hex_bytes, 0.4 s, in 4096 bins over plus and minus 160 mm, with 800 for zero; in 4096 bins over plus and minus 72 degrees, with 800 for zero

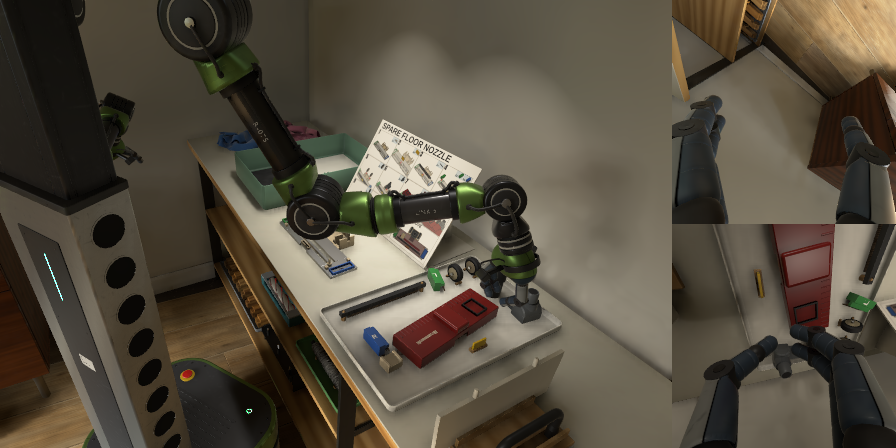R 352 616 712, 4 96 28, -51 -22 83, 14, tips 0 -16 146, 12 15 146, -12 15 146. L -667 637 1287, -13 88 46, -53 33 -78, 126, tips 0 75 145, 12 -74 147, -12 -74 147. Base. Camera 1529, 1 53 85, 100 -2 0

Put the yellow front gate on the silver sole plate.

96872F9217AE8A7831E3E800800800800800800800800800800800800800800800000800800800800800800800800800800800800
